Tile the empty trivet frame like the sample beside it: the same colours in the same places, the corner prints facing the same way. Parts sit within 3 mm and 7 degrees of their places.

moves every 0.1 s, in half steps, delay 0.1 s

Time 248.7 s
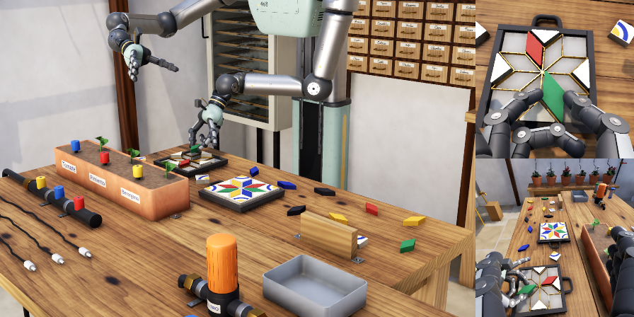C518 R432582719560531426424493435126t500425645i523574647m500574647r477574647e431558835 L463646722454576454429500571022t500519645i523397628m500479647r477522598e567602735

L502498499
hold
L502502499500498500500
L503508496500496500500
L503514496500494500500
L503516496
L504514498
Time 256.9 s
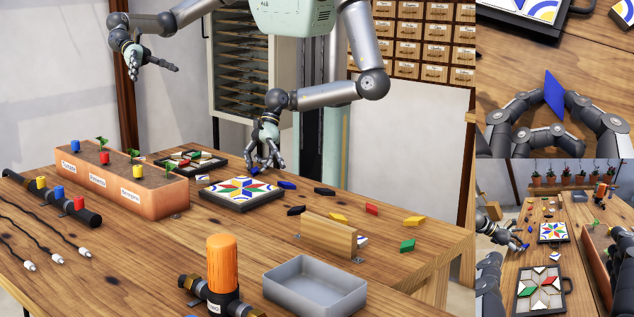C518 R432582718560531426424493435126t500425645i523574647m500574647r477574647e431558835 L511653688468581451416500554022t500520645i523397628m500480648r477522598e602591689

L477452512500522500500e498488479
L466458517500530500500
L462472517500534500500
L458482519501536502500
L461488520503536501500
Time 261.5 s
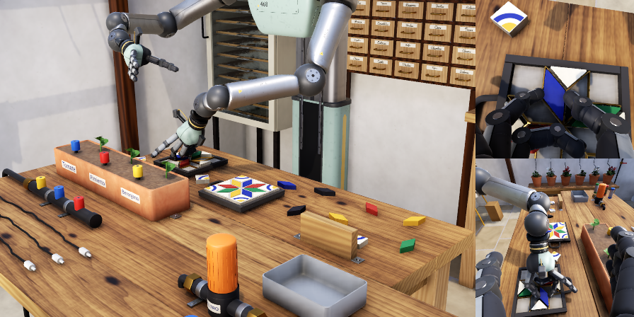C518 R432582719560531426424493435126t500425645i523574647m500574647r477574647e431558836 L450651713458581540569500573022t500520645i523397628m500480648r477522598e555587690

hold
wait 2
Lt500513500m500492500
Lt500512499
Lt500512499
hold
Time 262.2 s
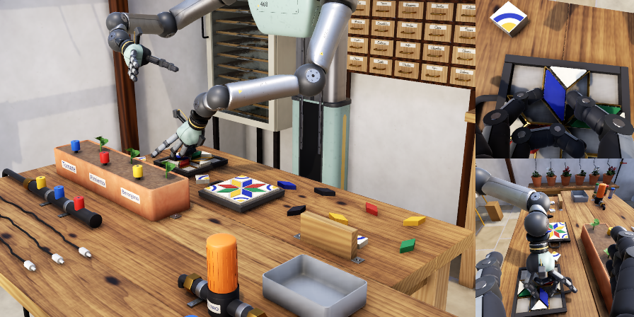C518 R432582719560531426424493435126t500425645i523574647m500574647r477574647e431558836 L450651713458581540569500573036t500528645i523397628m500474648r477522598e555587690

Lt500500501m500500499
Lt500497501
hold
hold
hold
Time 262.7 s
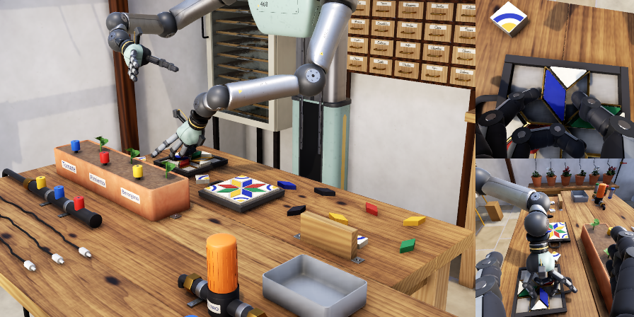C518 R432582719560531426424493435126t500425645i523574647m500574647r477574647e431558836 L450651713458581540569500573037t500528645i523397628m500473647r477522598e555587690

Lt500499500
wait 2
L509482495501498502500
L521468487501496502500
L548468467500488500500
L573474450502482499500
L586482439502480499500
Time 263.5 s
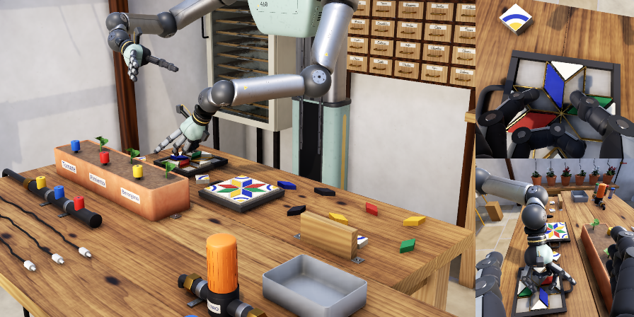C518 R432582719560531426424493435126t500425645i523574647m500574647r477574647e431558836 L457646708455581537564500577037t500528645i523397628m500473647r477522598e566589687

L586488436500478500500
L586492439500478500500
L587494438501478502500
L587494438501478502500
L587496438500476500500
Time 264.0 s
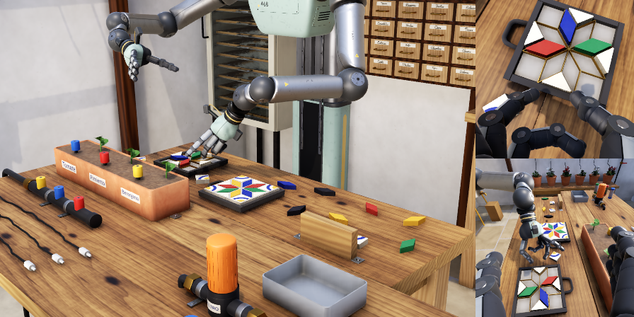C518 R432582719560531426424493435126t500425645i523574647m500574647r477574647e431558836 L480643690447580528546500589037t500528645i523397628m500473647r477522598e594590684

L586496439500476500500
L586496439501478502500
L585498437500478500500
L586498436500478500500
L586498439500478500500
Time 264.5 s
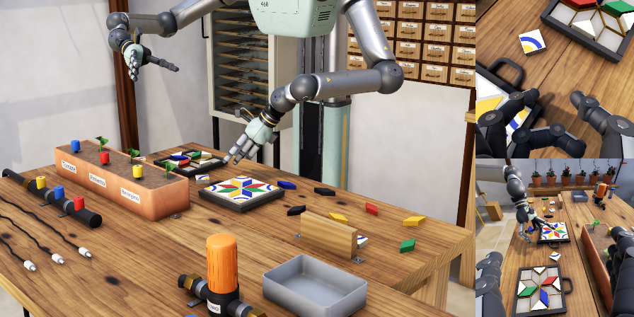C518 R433582718560531426424493435126t500425645i523574647m500574647r477574647e431558836 L504642672443580515525500597037t500528645i523397628m500473647r477522598e618583684

L587498438498478501500
L586498439498478501500
L586498439501478502500
L585498437501476502500
L583500438500476500500
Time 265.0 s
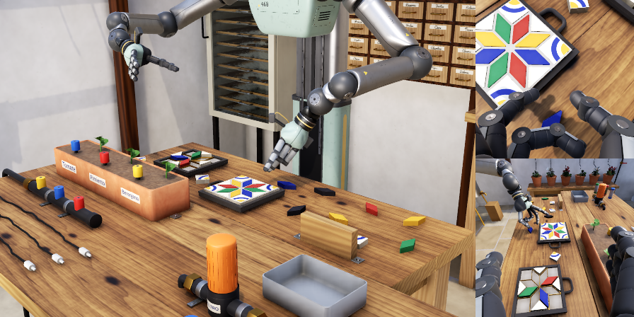C518 R433582718560531426424493435126t500425645i523574647m500574647r477574647e431558836 L529642652440580502502499600037t500528645i523397628m500473647r477522598e637573688

L584500440500478500500
L584498440498478501500
L586498439497478499500
L586500439500478500500e530476514
L584500440500476500500e524478512
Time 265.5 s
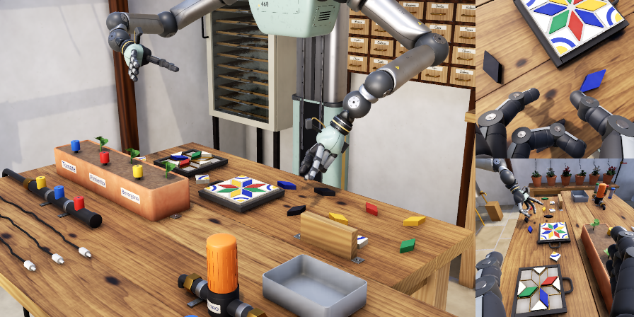C518 R433582718560531426424493435126t500425645i523574647m500574647r477574647e431558835 L551642636440580490483500599037t500528645i523397628m500473647r477522598e648565693

L584500440498476501500
L584500440498478501500
L585500437500478500500
L583500438499476498500
L584500440499476498500
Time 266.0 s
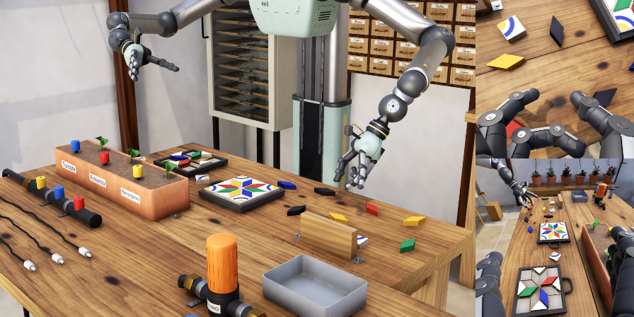C518 R433582718560532426424493435126t500425645i523574647m500574647r477574647e431558835 L574642618443579477462499592037t500528645i523397628m500473647r477522598e651562696

L584502440498478501500
L583502438498478501500e501490488
L584502440499476498500e498488483
L584502440499476498500e494492479
L577508443498478501500
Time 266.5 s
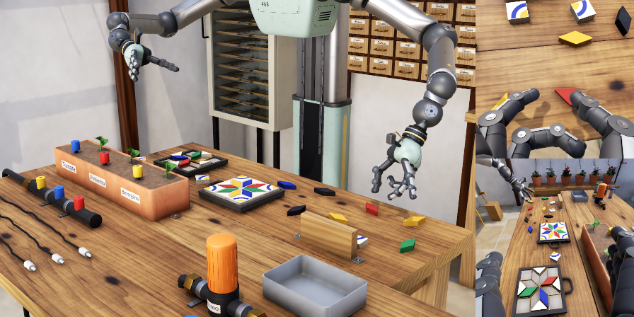C518 R433582718560532426424493435126t500425645i523574647m500574647r477574647e431558835 L597643600450579465443500582037t500528645i523397628m500473647r477522598e651559693

L572514448498480501500
L547518465499488498500
L524520486499494498500
L508512498
hold
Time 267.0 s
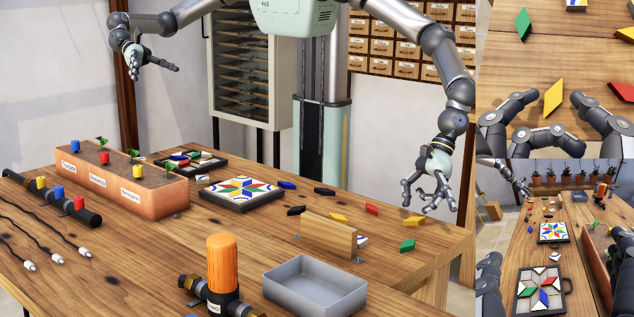C518 R433582718560532426424493435126t500425645i523574647m500574647r477574647e431558835 L611649590454579459433500574037t500528645i523397628m500473647r477522598e648560688

hold
hold
L501498502
hold
L499504503
L497514504
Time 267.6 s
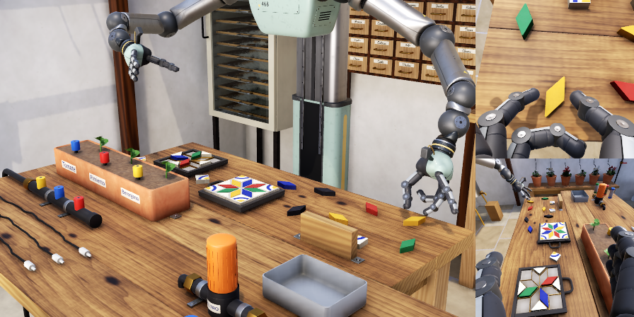C518 R433582718560532426424493435126t500425645i523574647m500574647r477574647e431558835 L611649590454579459433500574037t500528645i523397628m500473647r477522598e647561688

L497520504
L499520503
L499518503
L500516504
L502508504
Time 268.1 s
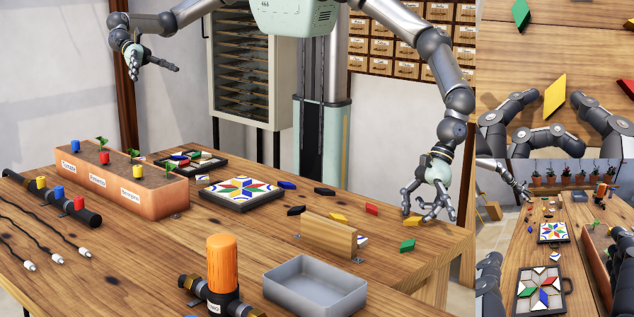C518 R433582718560532426424493435126t500425645i523574647m500574647r477574647e431558835 L610655590454579459433500574037t500528645i523397628m500473647r477522598e644563687

hold
hold
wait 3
L497496504
hold
hold
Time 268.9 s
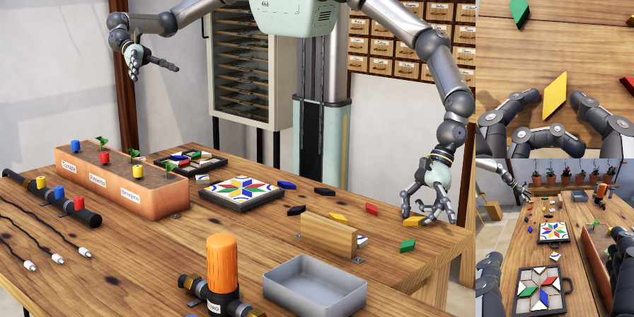C518 R433582718560532426424493435126t500425645i523574647m500574647r477574647e431558835 L610655590454579459433500574037t500528645i523397628m500473647r477522598e644564687

hold
Lt500492500m500509500
hold
hold
Lt500496500
Lt500495500m500504499
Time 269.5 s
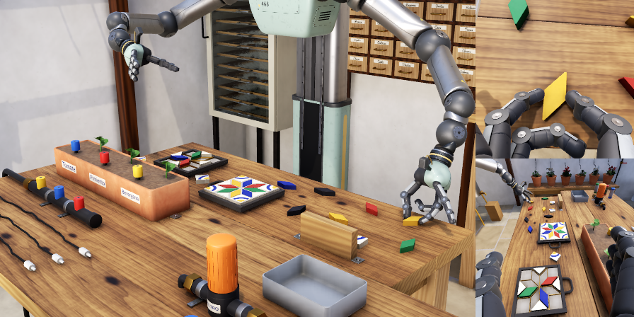C518 R433582718560532426424493435126t500425645i523574647m500574647r477574647e431558835 L610655590454579459433500574024t500521646i523397628m500480647r477522598e644564687

Lt500493499m500506498
Lt500491498m500508497
L499498503t500491498m500510497
Lt500491497m500512496
Lt500491496m500513496
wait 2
L498480505
L489462510
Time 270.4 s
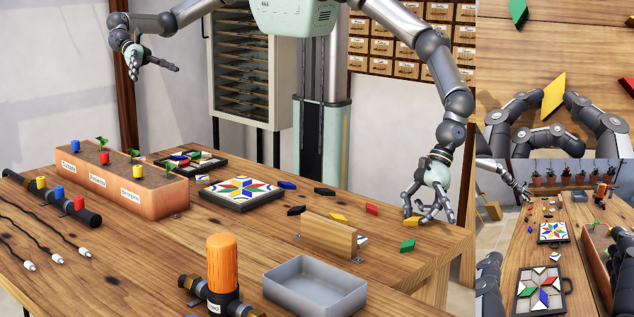C518 R433582718560532426424493435126t500425645i523574647m500574647r477574647e431558835 L610655590454579459433500574022t500519645i523397628m500479647r477522598e645563688

L463456528
L437458548e528500546
L423466559500498500500e523508549
L417478562e511518544
L414486564e502522539
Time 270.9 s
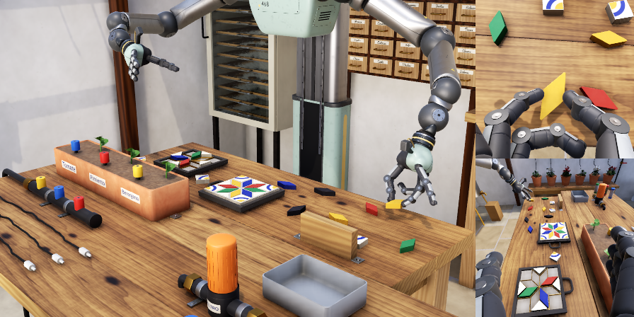C518 R433582718560532426424493435126t500425645i523574647m500574647r477574647e431558835 L593645603455579458432500573022t500519645i523397628m500479647r477522598e651564699

L415490563e497522533
L415492563e494524528
L416494565e492526524
L415494563e488526520
L415494563e484526517
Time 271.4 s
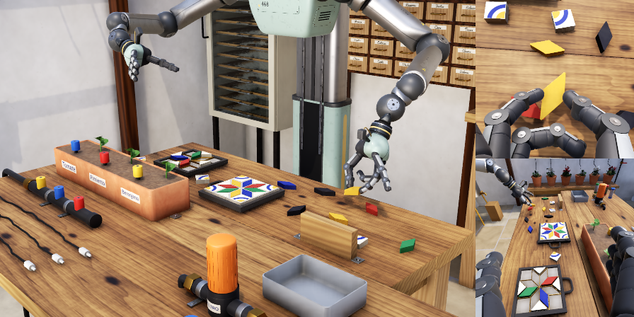C518 R433582718560532426424493435126t500425645i523574647m500574647r477574647e430558835 L572643618455579458432500573022t500519645i523397628m500479647r477522598e650571707

L415496566e479528515
L417496562e476532514
L417496562e472534512
L416498565501498502500e468536512
L415496563e463538515
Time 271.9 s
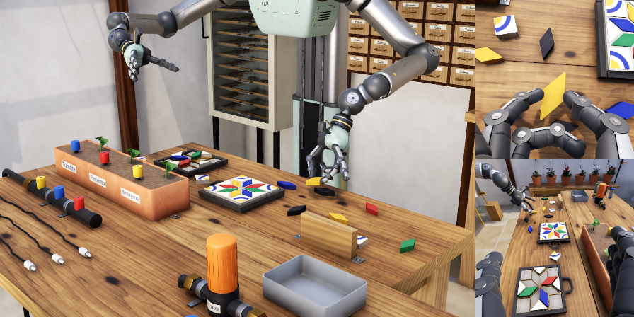C518 R433582718560532426424493435126t500425645i523574647m500574647r477574647e431558835 L549642635455579458432500573022t500519645i523397628m500479647r477522598e643580712

L415496563e458540515
L416498565e455538514
L418498564e454536515
L419498561e452534511
L415498563498500501500e449532501
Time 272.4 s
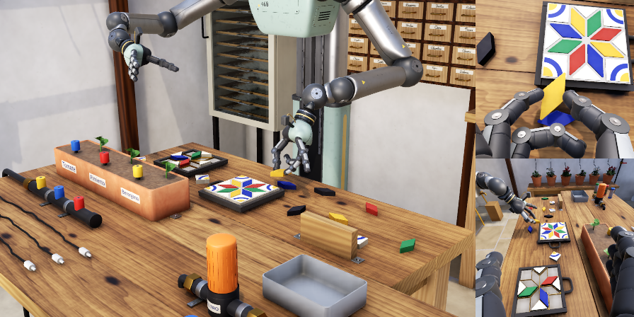C518 R433582718560532426424493435126t500425645i523574647m500574647r477574647e431558835 L523642654455579458431499572022t500519645i523397628m500479647r477522598e631590716

L415498563e448526486
L417498562e443522473
L419500561500498500500e434520459
L420500563
L420500563
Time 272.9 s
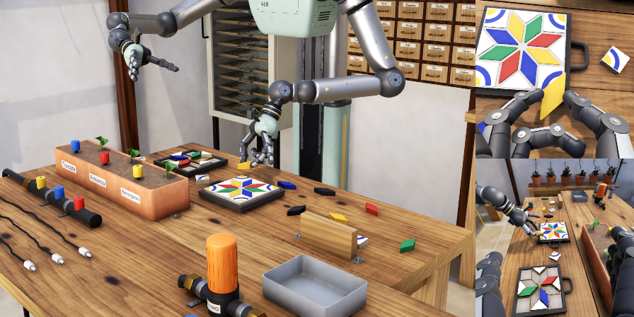C518 R432582719560532426424493435126t500425645i523574647m500574647r477574647e431558835 L499642671456579457430500572022t500519645i523397628m500479647r477522598e614596707

L420498563498500501500
L420500563e394506459
L417500562500498500500e387504472
L417500562e387504490
L416500565
